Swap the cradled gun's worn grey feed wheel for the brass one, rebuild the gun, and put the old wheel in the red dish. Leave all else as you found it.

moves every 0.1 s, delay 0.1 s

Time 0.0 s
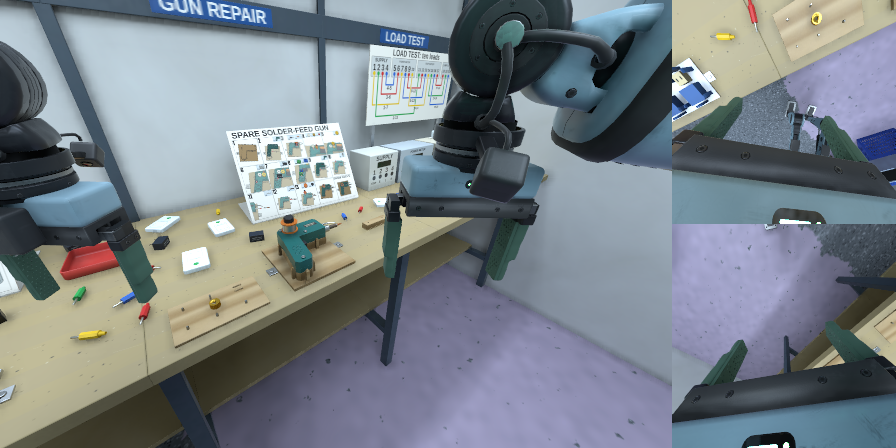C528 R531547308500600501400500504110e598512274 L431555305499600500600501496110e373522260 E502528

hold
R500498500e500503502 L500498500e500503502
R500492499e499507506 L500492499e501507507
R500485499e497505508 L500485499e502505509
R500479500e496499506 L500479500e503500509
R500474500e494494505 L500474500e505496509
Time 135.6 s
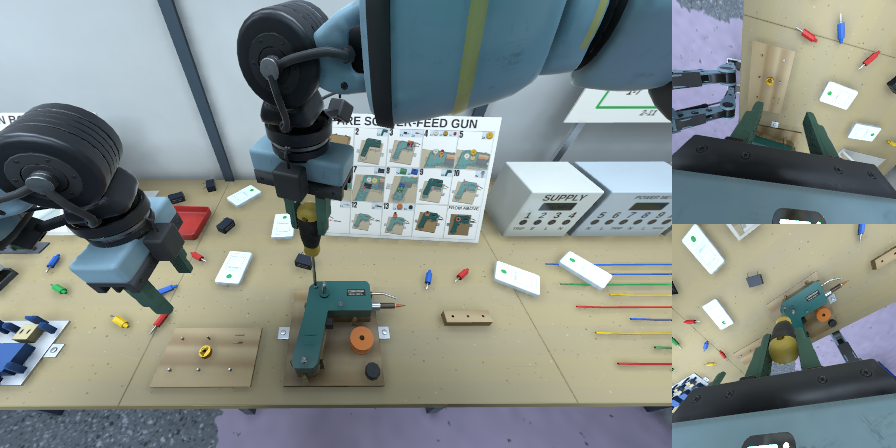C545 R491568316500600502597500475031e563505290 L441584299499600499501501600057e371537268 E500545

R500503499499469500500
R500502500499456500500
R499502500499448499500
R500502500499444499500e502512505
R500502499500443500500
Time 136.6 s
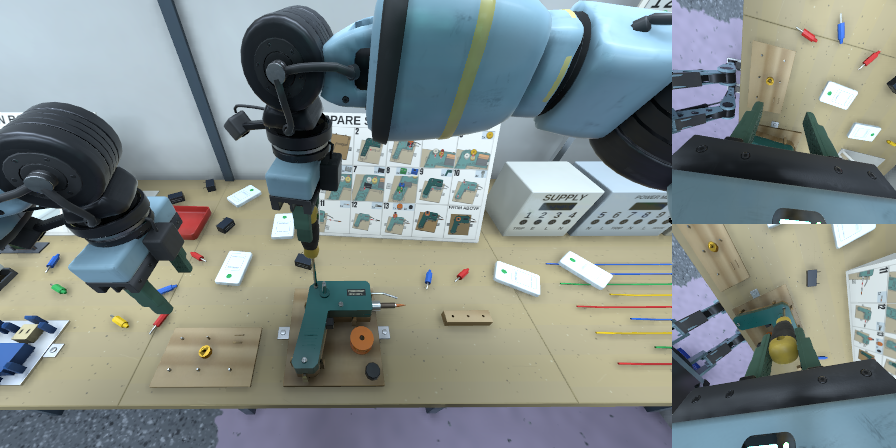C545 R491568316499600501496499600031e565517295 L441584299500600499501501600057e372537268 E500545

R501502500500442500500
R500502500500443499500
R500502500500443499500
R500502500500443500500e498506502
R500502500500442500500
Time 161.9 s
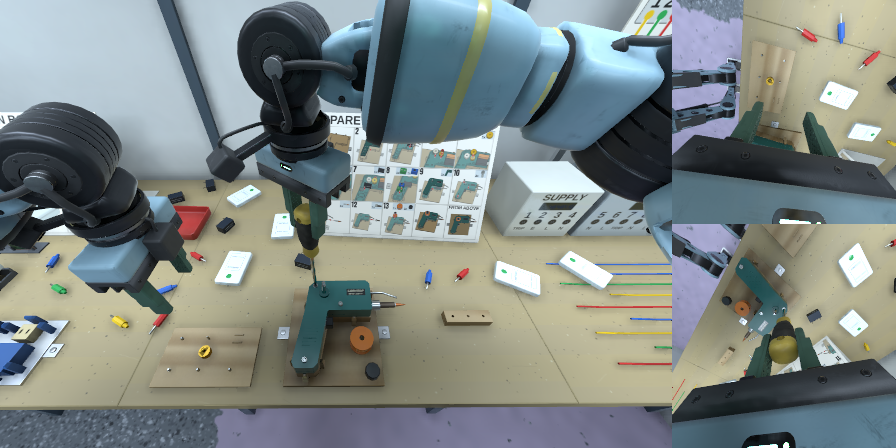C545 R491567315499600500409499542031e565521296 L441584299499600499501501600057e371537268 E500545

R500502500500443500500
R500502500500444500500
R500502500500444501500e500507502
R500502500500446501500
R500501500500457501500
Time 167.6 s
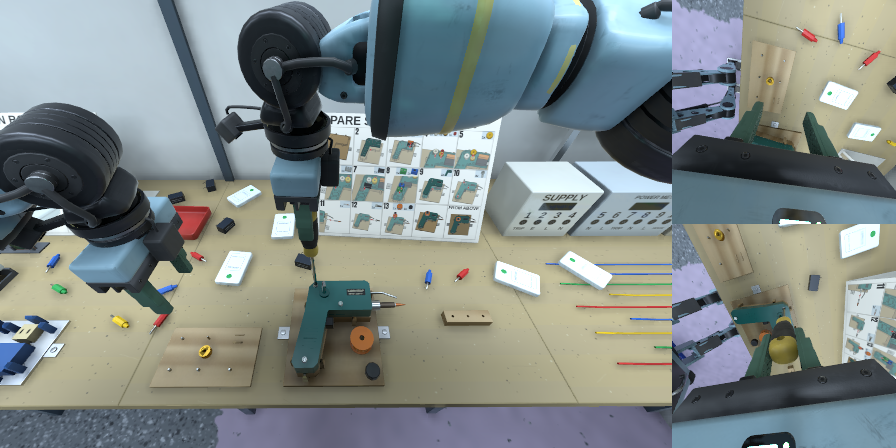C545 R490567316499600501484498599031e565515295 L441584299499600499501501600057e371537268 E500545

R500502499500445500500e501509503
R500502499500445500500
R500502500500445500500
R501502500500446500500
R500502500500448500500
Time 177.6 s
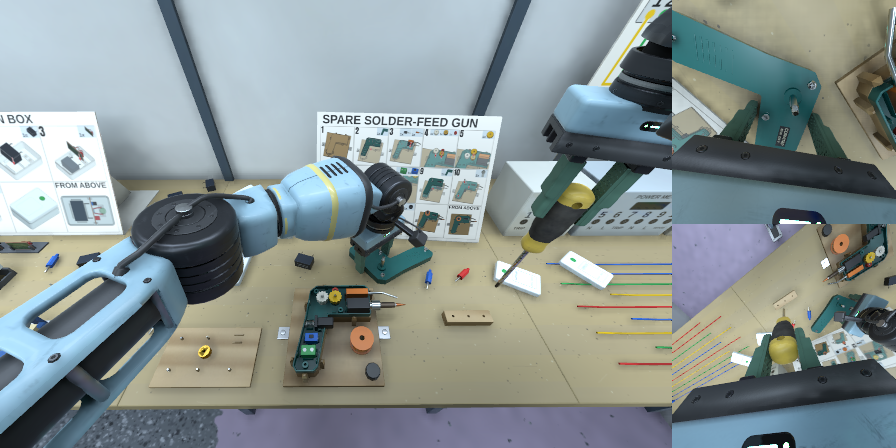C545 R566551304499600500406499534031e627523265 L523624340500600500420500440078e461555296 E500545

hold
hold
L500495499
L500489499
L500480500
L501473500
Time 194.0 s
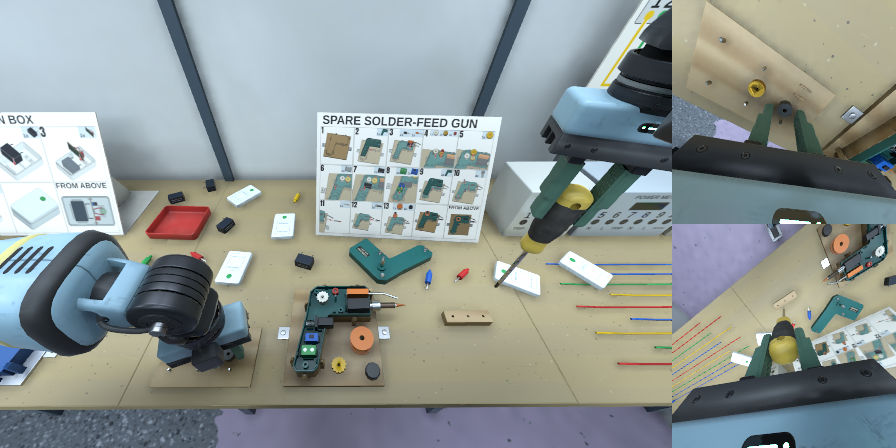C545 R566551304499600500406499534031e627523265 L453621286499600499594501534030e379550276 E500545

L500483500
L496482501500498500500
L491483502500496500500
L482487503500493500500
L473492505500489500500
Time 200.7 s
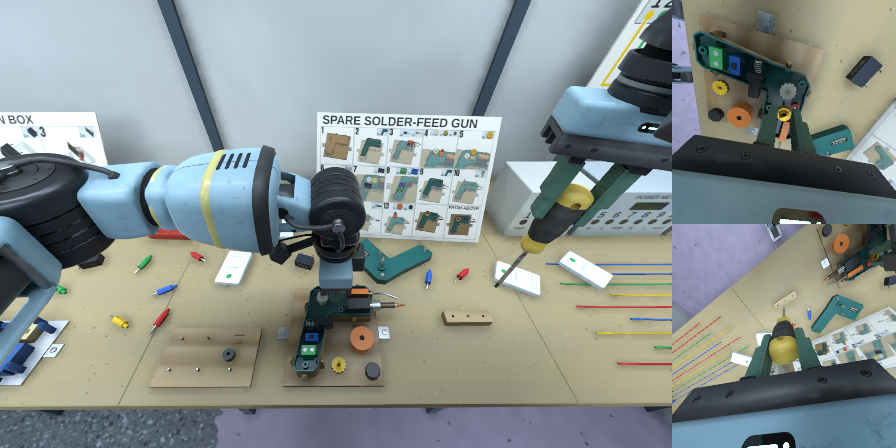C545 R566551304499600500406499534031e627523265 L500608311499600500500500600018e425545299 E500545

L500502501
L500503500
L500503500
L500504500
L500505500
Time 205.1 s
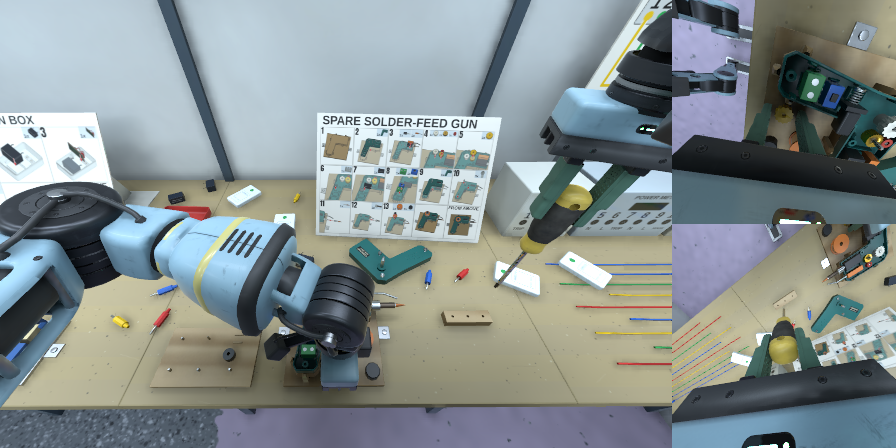C545 R566552304499600500406499534031e627523265 L502623283500600499500501600034e427554299 E500545

hold
L500500500500500501497
hold
L500500500501500500497
hold
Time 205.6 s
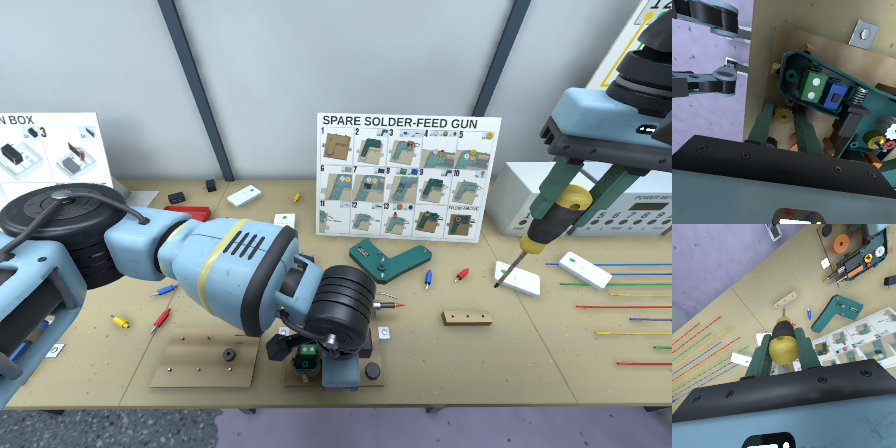C545 R566552304499600500406499534031e627523265 L501623283499600500501500600028e428554299 E500545

L500500500500500500497
hold
L500500500500500500497
hold
L500500500500500500497
hold
L500500500500500500497
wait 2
L500497500
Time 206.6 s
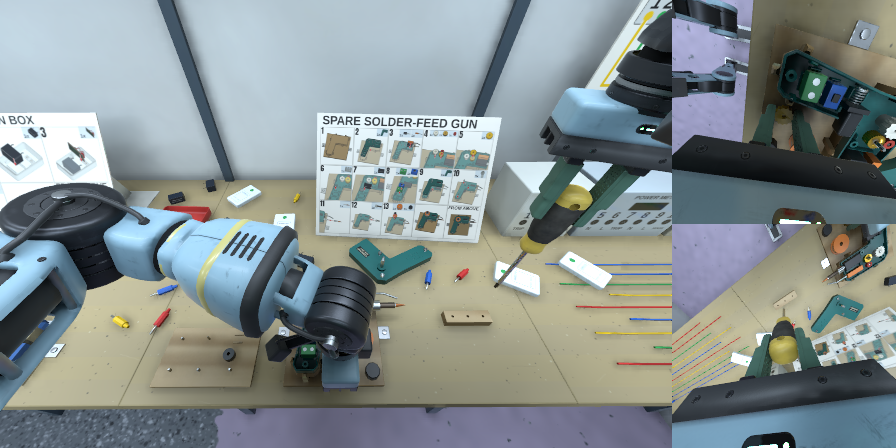C545 R566552304499600500406499534031e627523265 L501623283499600500501500600024e428554299 E500545

L500493500
L500486500
L500480500
L500475501e500484501
L500473504e498481501
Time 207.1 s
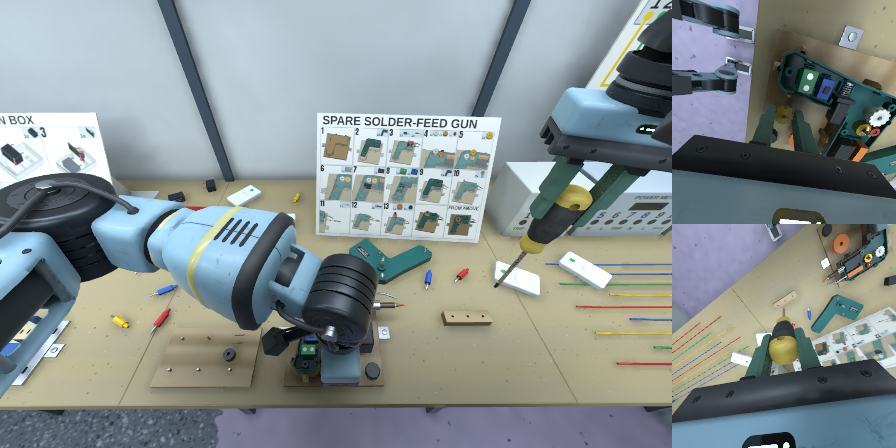C545 R566552304499600500406499534031e627523265 L501615283499600500501500600024e427548299 E500545

L500475515e496483500
L499479528e494487499
L498487541e493493499
L497495549e496498500
L497504545e498503500
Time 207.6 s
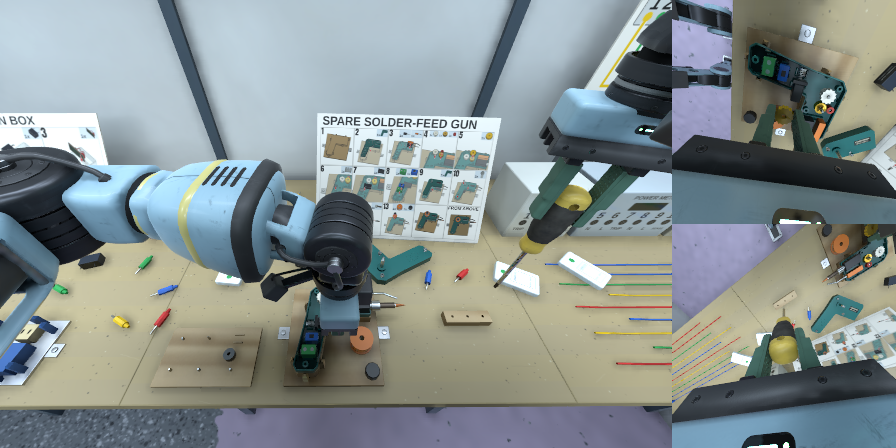C545 R566551304499600500406499534031e627523265 L501605301499600500500500600024e425542299 E500545

L498509535e500505500
L499510520
L500509507
L500504502
hold
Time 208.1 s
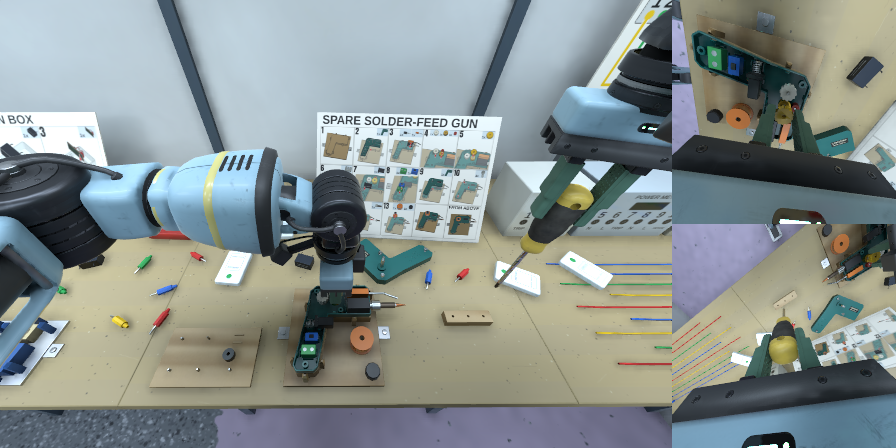C545 R566551304499600500406499534031e627523265 L500610311499600500501500600024e425545299 E500545

L500500500500500499500
hold
hold
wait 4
L500501500
L501502500
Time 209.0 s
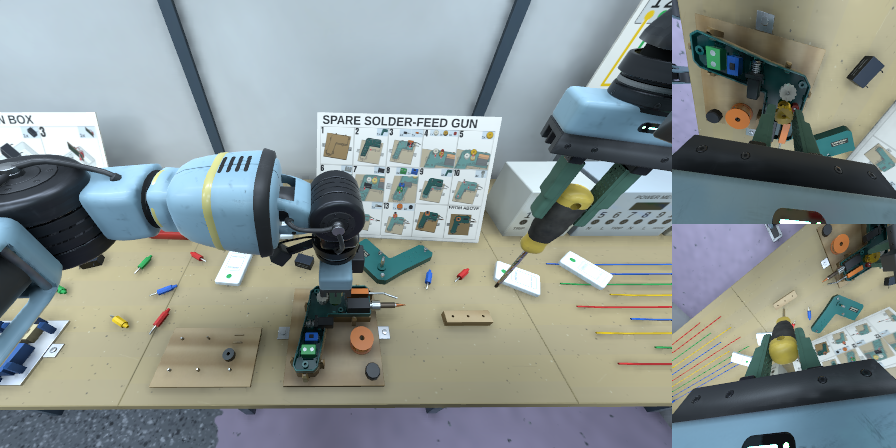C545 R566551304499600500406499534031e627523265 L500610311500600500501500600024e425545299 E500545

L501503500
L500504500
L500504500
L500505500
L500506500
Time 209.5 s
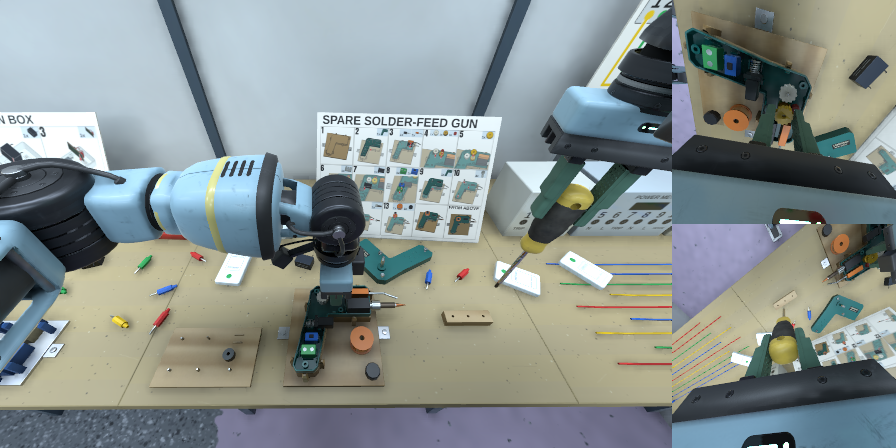C545 R566551304499600500406499534031e627523265 L501611311500600500501500600024e425546299 E500545

L500508500
L500509500
L499508500500500501507
hold
L500501500500500500500
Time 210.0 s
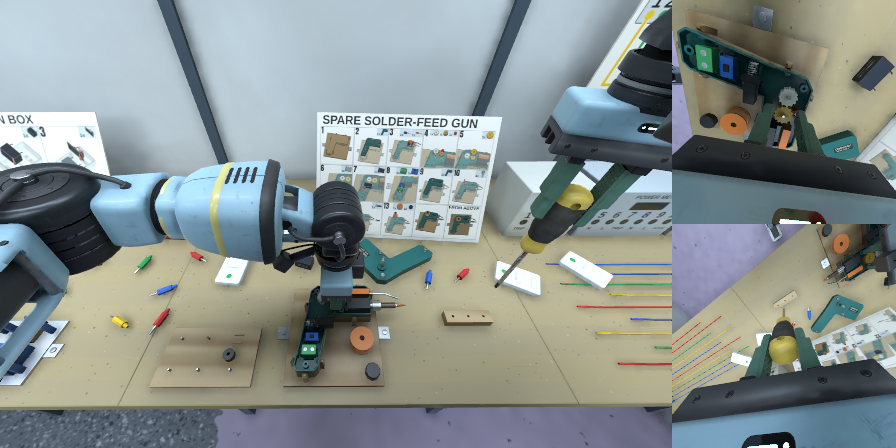C545 R566551304499600500406499534031e627523265 L500614311499600500501500600031e426547299 E500545

hold
hold
L500497500
L500495500
L500492500
L500489500500500500540
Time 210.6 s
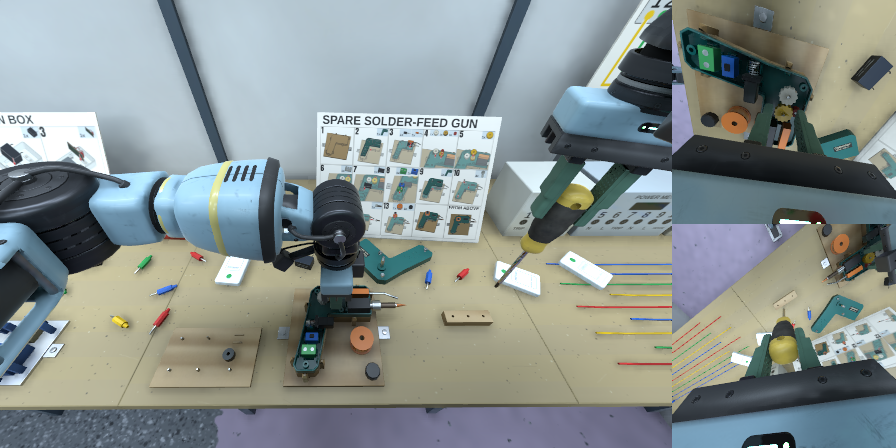C545 R566551304499600500406499534031e627523265 L500612311499600500501500600031e425546299 E500545

L500485500500500500540
L501484501500498500540
L504486505500490500531
L508489510500479500500
L512494515500466500500
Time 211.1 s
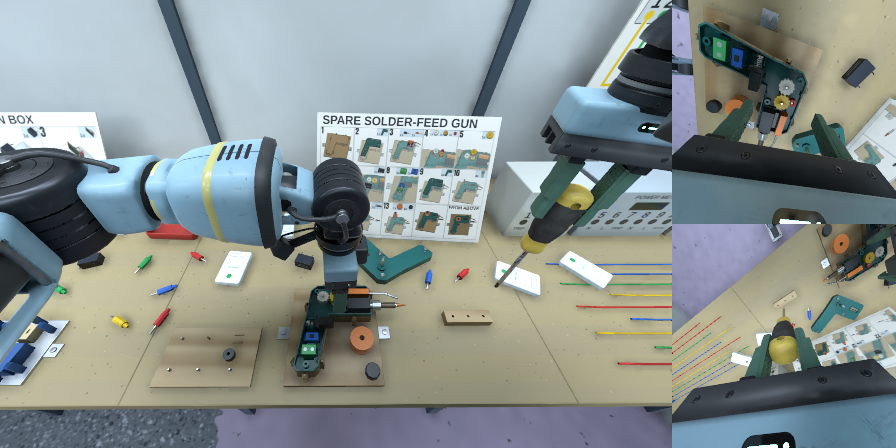C545 R566551304499600500406499534031e627523265 L502605313499600500484500599084e427543299 E500545

L516498520500456500500
L518500523500451500500
L518500524501449500500
L518500524501449500500
L518500524501449500500e527497499
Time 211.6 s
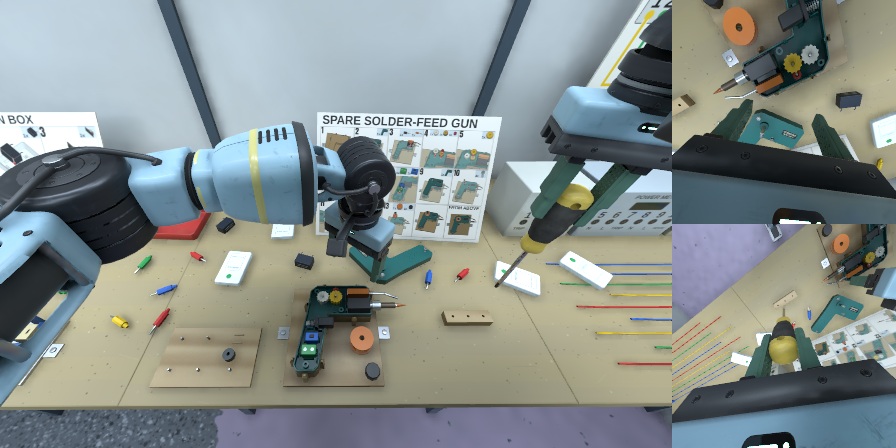C545 R566551304500600500406499534031e627523265 L512604325499600499412500547084e440544300 E500545

L518500524501449500500
L518500523501449500500
L517502522501451500500
L515503520501455500500
L510504514501466500500
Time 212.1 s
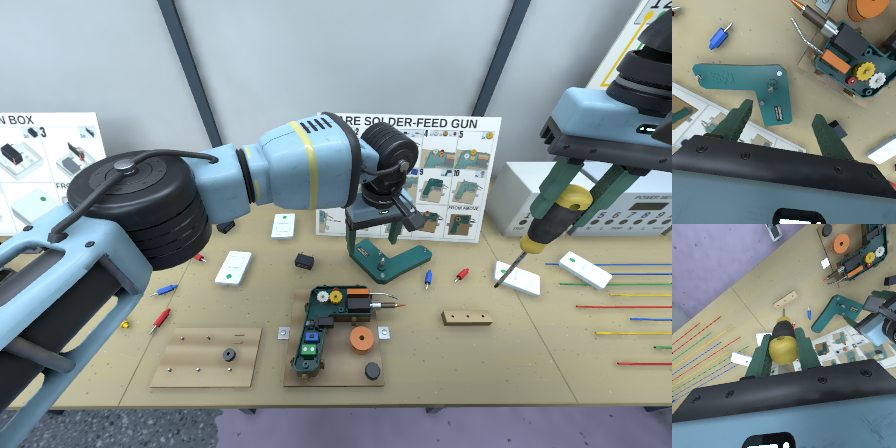C545 R566552304499600500406499534031e627523265 L521605338499600499410499456084e456544298 E500545

L506504508501479500500
L502502503501491499500
hold
L500500500500500500500
hold
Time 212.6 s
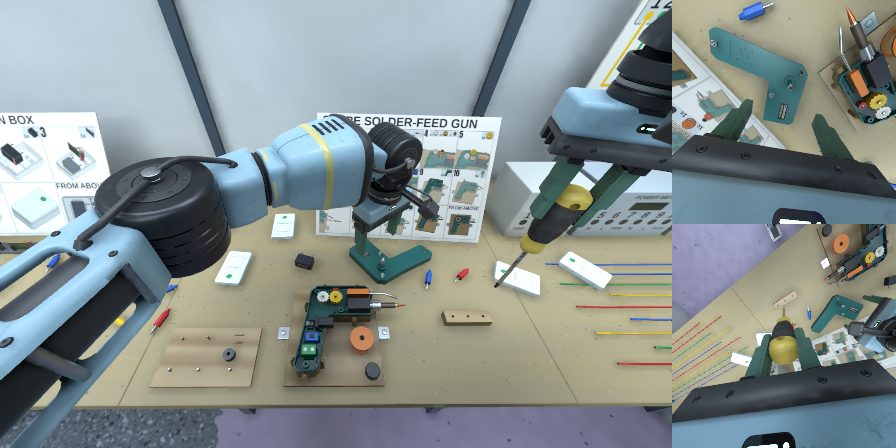C545 R566551304499600500406499534031e628523265 L523606340499600500420499440084e459545297 E500545

hold
hold
hold
L500505500500500500494
L500510500
L499519501
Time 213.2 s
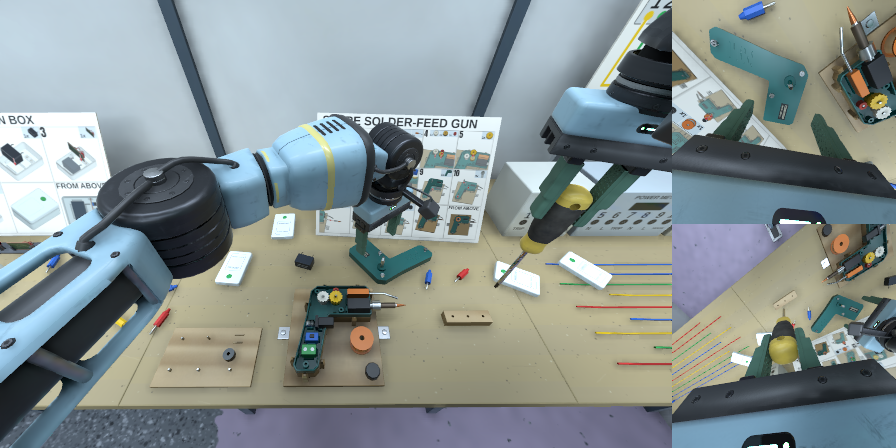C545 R566551304499600500406499534031e627523265 L523608340499600500420499440078e459546297 E500545

L499525502
L499527501
L500524501
L500520500
L500515500
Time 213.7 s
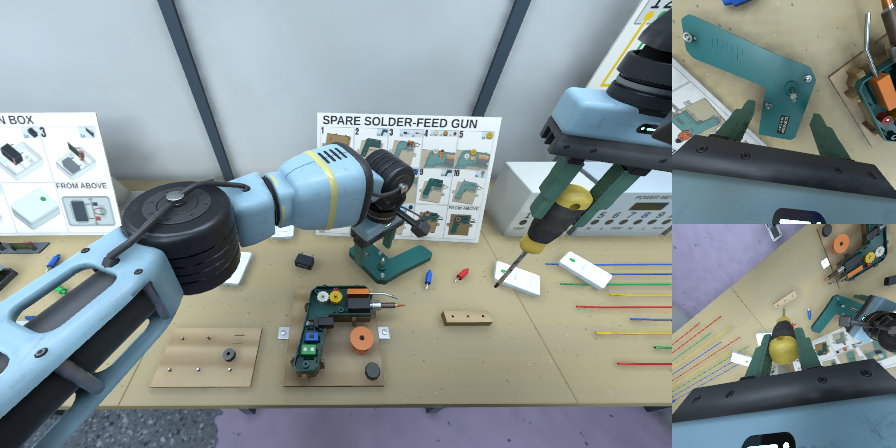C545 R566551304499600500406499534031e627523265 L522621340499600500420499440078e461553296 E500545

L500511500
L500506500
L500503500
hold
hold
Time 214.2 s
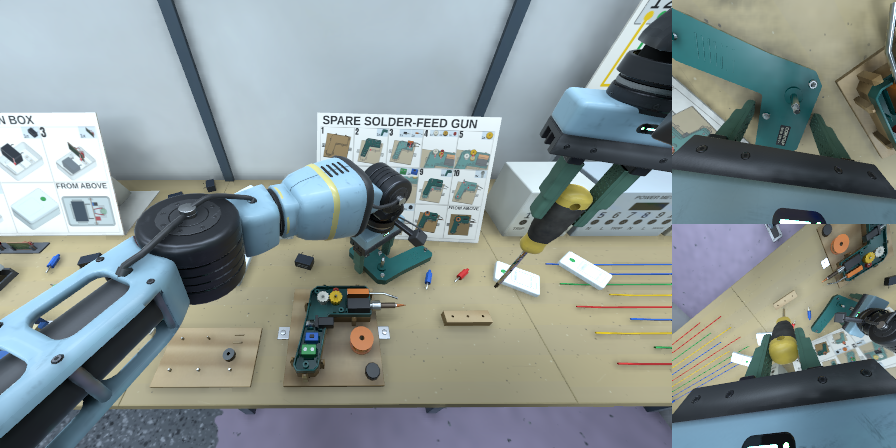C545 R566551304499600500406499534031e627523265 L522625340499600500420499440078e462555296 E500545

L500500500500500500494
hold
L500500500500500500494
hold
L500500500500500500494
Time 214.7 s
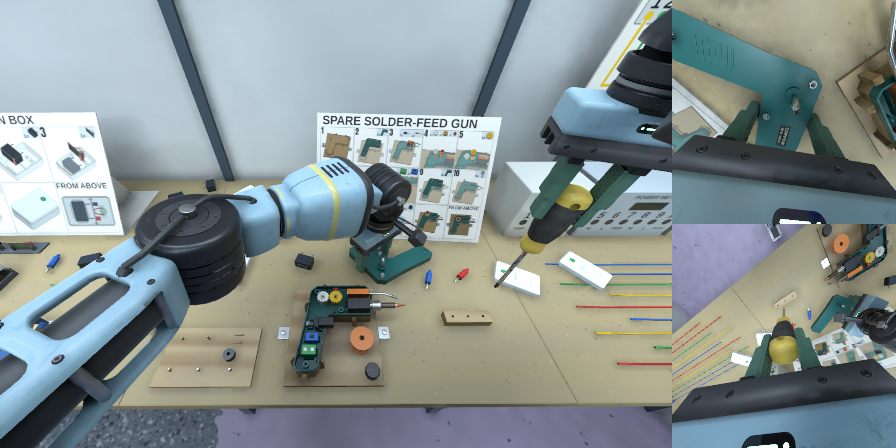C545 R566551304499600500406499534031e627523265 L522625340499600500420499440067e462555296 E500545

hold
L500500500500500500494
hold
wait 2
L500494500
L500488500
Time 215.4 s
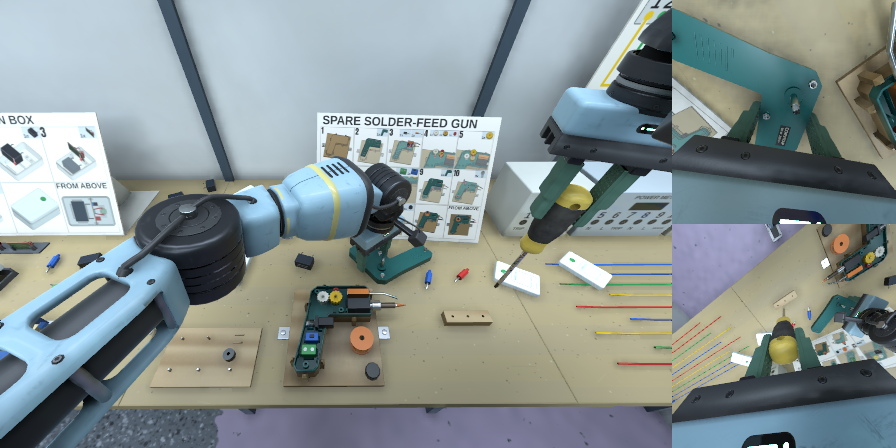C545 R566552304499600500406499534031e627523265 L522625340499600500420499440062e462555296 E500545

L500479500
L500472500
L500469500
L500470499500501500500
L499472498500506500500
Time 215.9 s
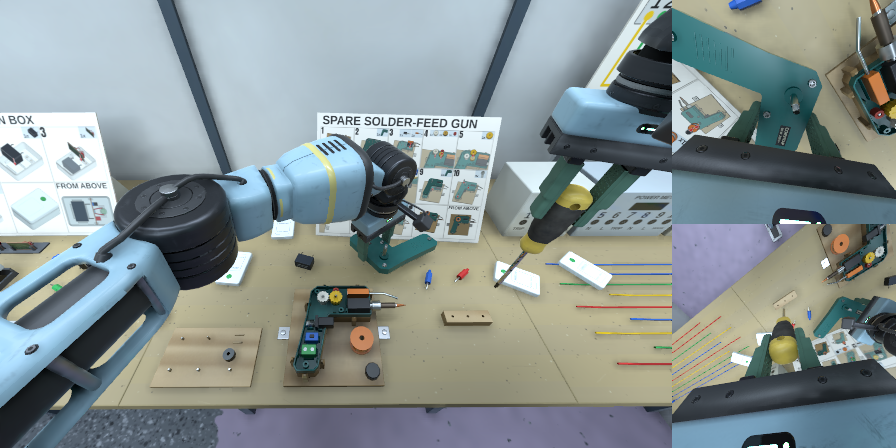C545 R566551304499600500406499534031e627523265 L522611340499600500420499440062e459547297 E500545

L497476495499512500500
L494482489499525500500
L490489483500538500500
L486494479500545500500
L484498476499548500500
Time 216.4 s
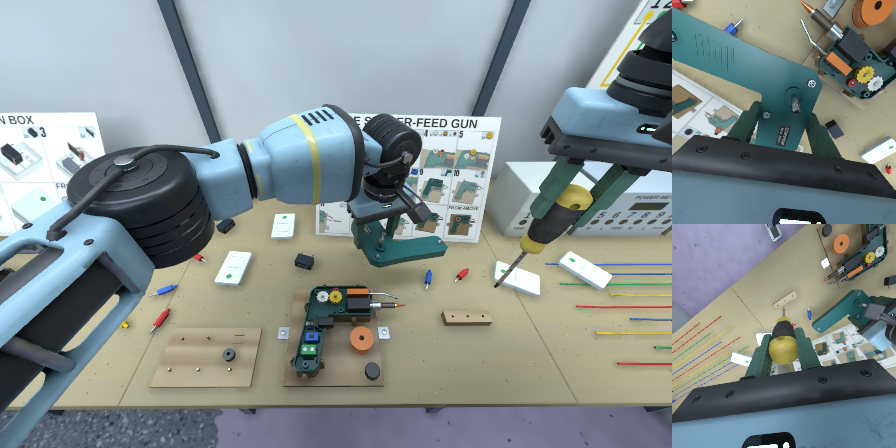C545 R566552304499600500406499534031e627523265 L519601335499600500402499482062e449542299 E500545

L484500475499550500500
L485501475499551500500
L485500475499551500500
L484500475499550500500
L484501475499550500500
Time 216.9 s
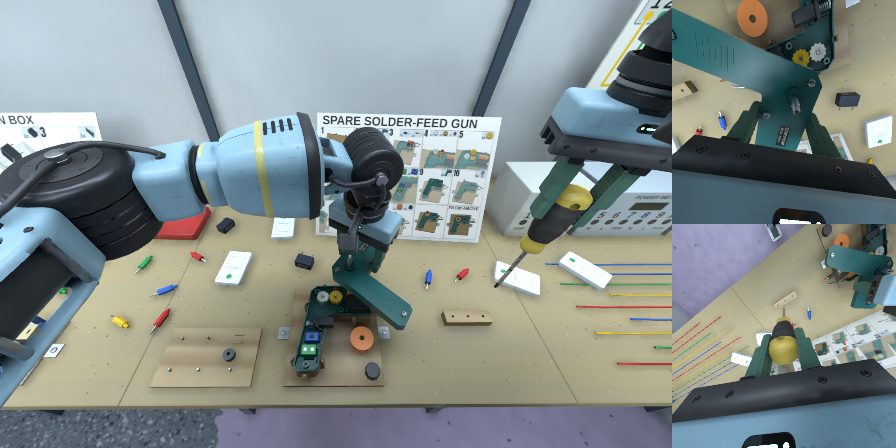C545 R566552304499600500406499534031e627523265 L510601321500600500430500571062e435542300 E500545

L485503477499549501500e482498499
L488508482500541501500
L492513487499531500500
L496513493499518500500
L499510497500507500500
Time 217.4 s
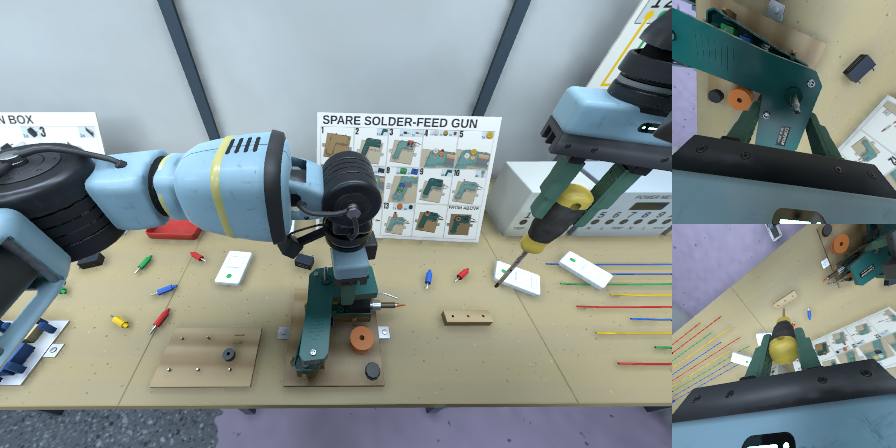C545 R566551304499600500406499534031e627523265 L504605311499600500498500600062e428544300 E500545

L500505500
hold
hold
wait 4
L500501500
hold
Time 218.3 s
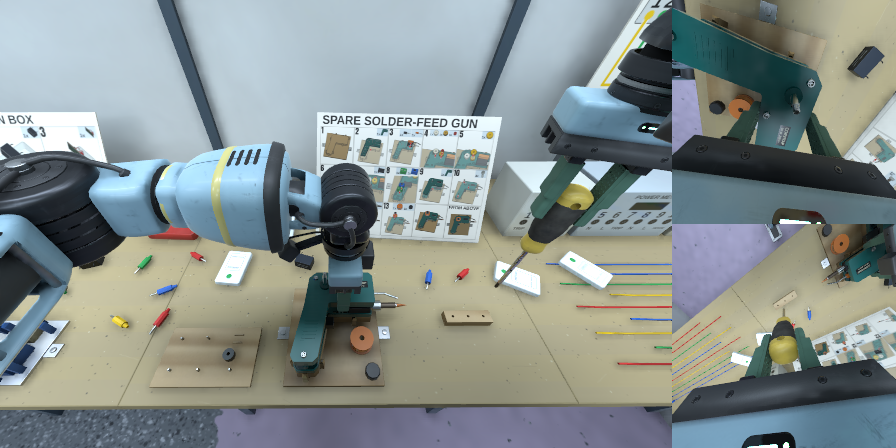C545 R566551304499600500406499534031e627523265 L504607311499600500500500600062e428544300 E500545

L500503500
L500505500
L500506500
L500506499
L499506499
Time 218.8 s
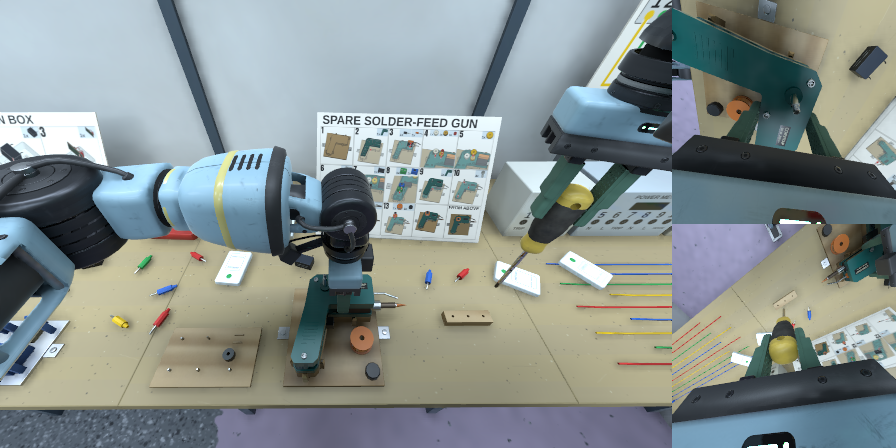C545 R566551304499600500406499534031e627523265 L504609311499600500500500600062e428546300 E500545

L499506500
L500505500
L500505500
L500505500
L500504500
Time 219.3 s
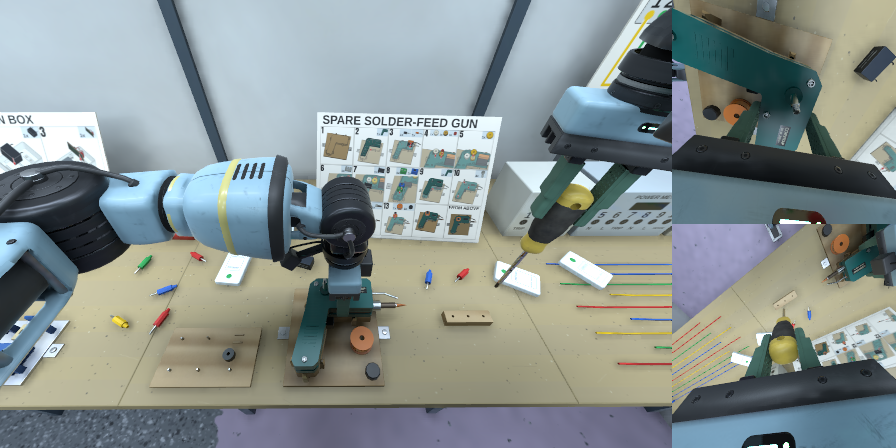C545 R566551304499600500406499534031e627523265 L503612311499600500500500600062e428548299 E500545

L500504500
L500504500
L500503500
hold
L500502500
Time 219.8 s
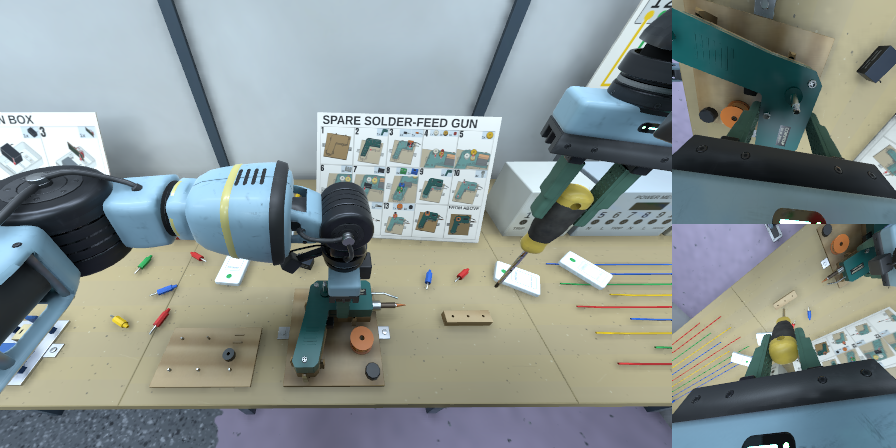C545 R566551304499600500406499534031e627523265 L504614311500600500501500600062e428548299 E500545

L500502500500500501518
hold
hold
hold
hold
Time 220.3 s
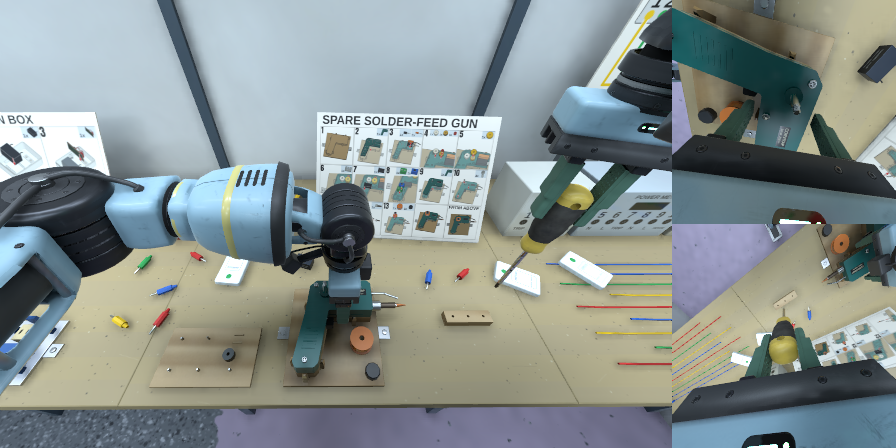C545 R566551304499600500406499534031e627523265 L504614311499600500501500600080e428549299 E500545

hold
L500495500
L500488500
L499479499
R499499500500498500500 L497470499
R494499501500493500500 L491462498
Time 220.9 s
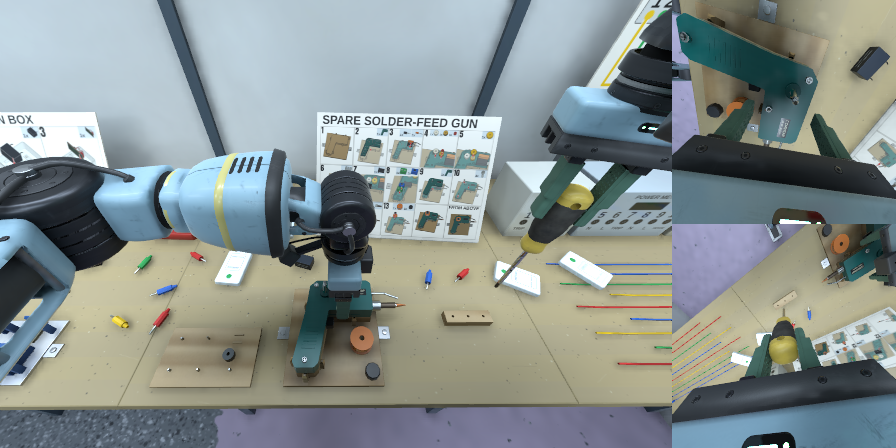C545 R566551304499600500406499533031e627523265 L503606310499600500501500600080e427544299 E500545

R486500502500488500500 L484459497
R475500503500484500500 L475461495e475477494
R463500505500481500500e477487519 L467467493e469480490
R452500507500480500500e468481523 L458478491e460488486
R443499507501480500500e459484529 L452489490e454496484
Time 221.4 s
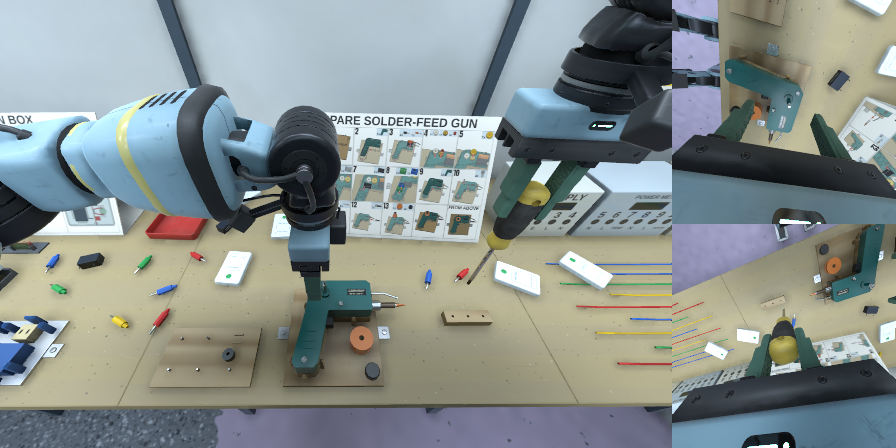C545 R550551306500600500400500502031e616518275 L487587308499600500501500600080e411533295 E500545

R437500508501480500500e451489532 L448494490e451500480
R433500509500480500500e444492531 L447497490499500500500e451501474
R432500509500480501500e441494527 L447498490
R434500509500480501500e440496522 L447498490
R439500508501480500500e444499516 L449498489
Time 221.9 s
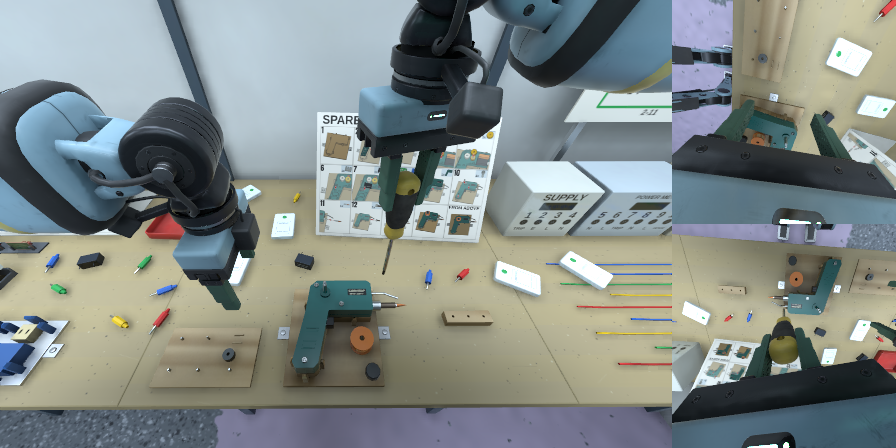C545 R514551312500600499407500464031e586514291 L458585302500600500501500600080e385534281 E500545

R446502508501480500500e448501511 L453498490
R456507506500480501500e457505508 L464499493
R467510505500480501500e469507505 L478499496
R480514504501480500500 L491500498
R490517503501481500500 L498499500
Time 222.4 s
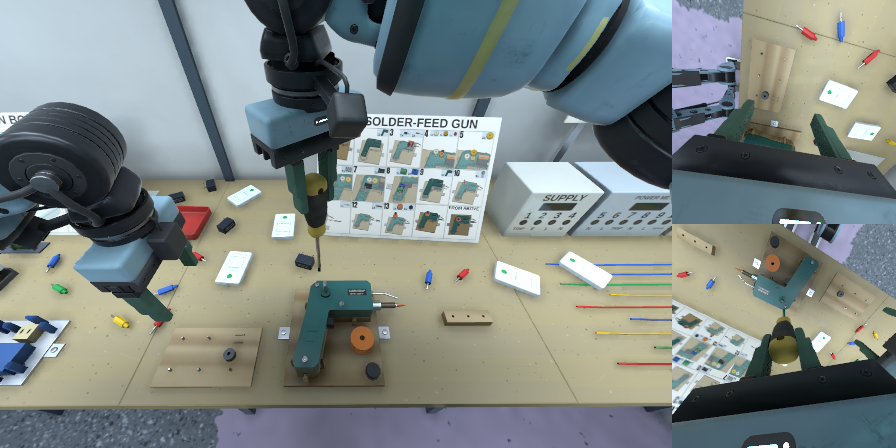C545 R492556315501600500427501431031e564517295 L442584299499600500501500600080e372536268 E500545

R497517502500481501500
R499516500500482500500
R500512500500486500500
R500507500500491500500
R501503500500496500500
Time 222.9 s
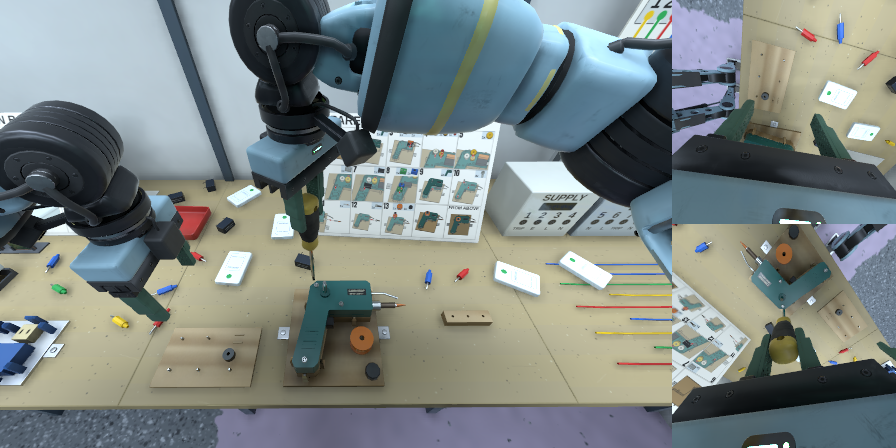C545 R491563315500600501450501413031e564522297 L442584299499600500501500600080e372536268 E500545

hold
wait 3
R500501500
R501503500
R502505501
R502507501
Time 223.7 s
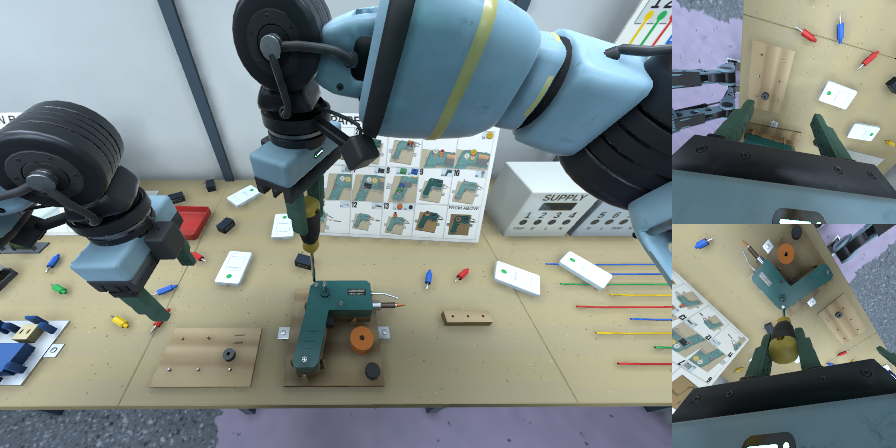C545 R491564315500600501451501413031e565523297 L442584299499600500500500600080e372536268 E500545

R501508501500503500500
R501507501500508500500
R500504500500519500500
R500503500500532500500
R500503500500543500500e501492498
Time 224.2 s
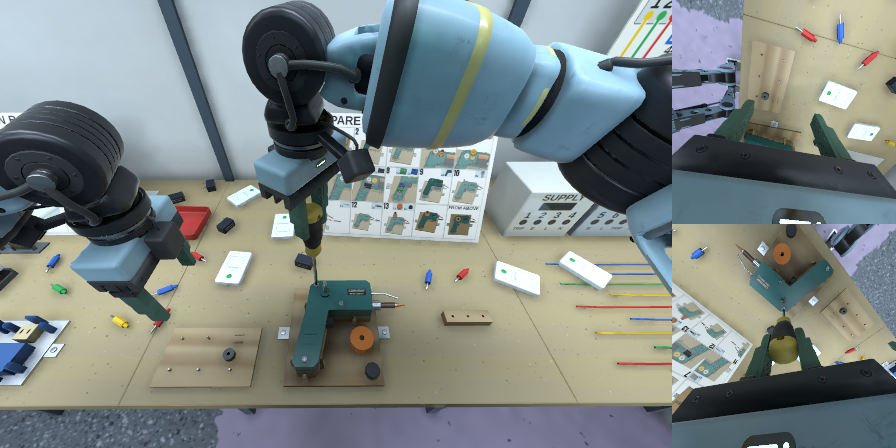C545 R492567316500600500433500426031e565523297 L442584299499600500500500600080e372536268 E500545

R500503500500551500500
R500502500500555500500
R500502500500556500500 L500500500
R499502500500557499500
R499502501500557499500e499488496
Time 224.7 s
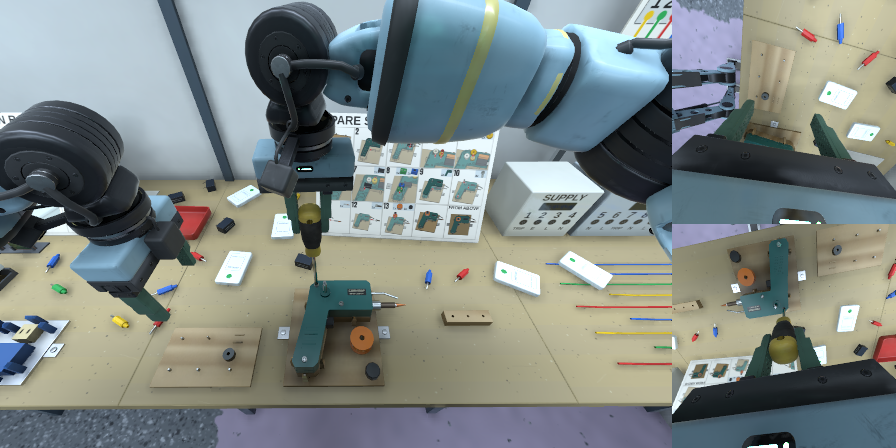C545 R491567315498600500401498515031e566519296 L442584299499600500501500600080e372536268 E500545

R500502501500556499500
R501502500500557499500
R501502500500556499500
R500502500500556499500
R500502500500557499500e496485494
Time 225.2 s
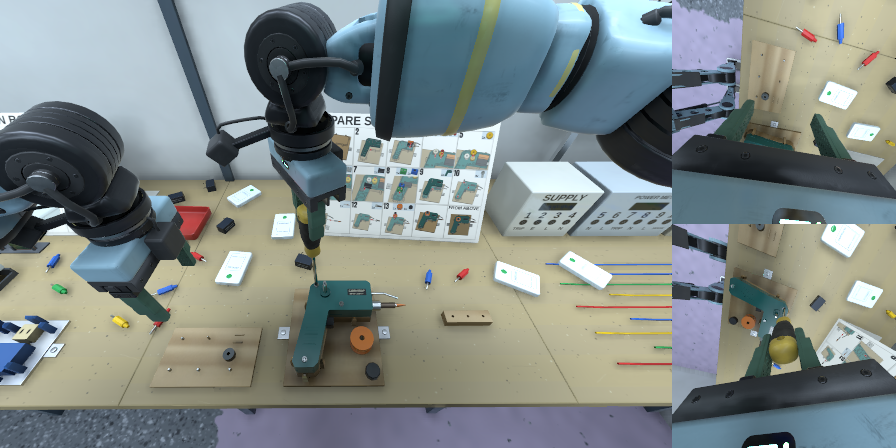C545 R491567316498600501466498594031e566514294 L442584299499600500500500600080e372536268 E500545

R501502500500557499500
R501502500500556499500
R501502500499556499500
R501502499499556499500
R500502499499556499500e493485492
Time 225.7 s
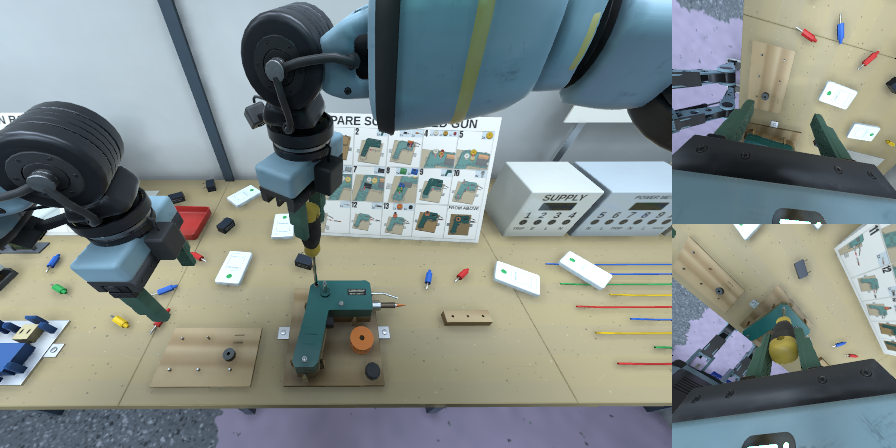C545 R491567316499600502567499574031e564506291 L442584299499600500500500600080e372536268 E500545

R500502499499556500500
R500502499499556500500
R500502498499556500500
R500502498499557500500e491485490
R499502498499556500500
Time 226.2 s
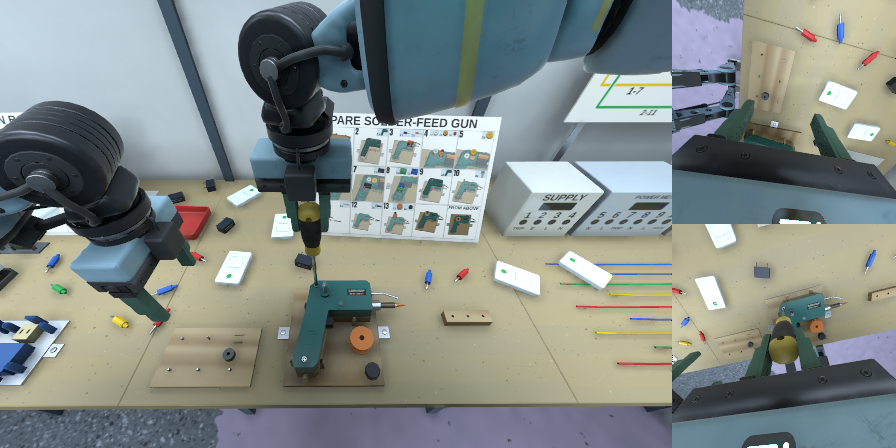C545 R491567316500600502599500487031e561500287 L441584299499600500500500600080e372536268 E500545

R499502499499556500500
R499502499500556501500
R499501499500553501500
R499500499500541501500e496494495
R499498499500527501500e500499500
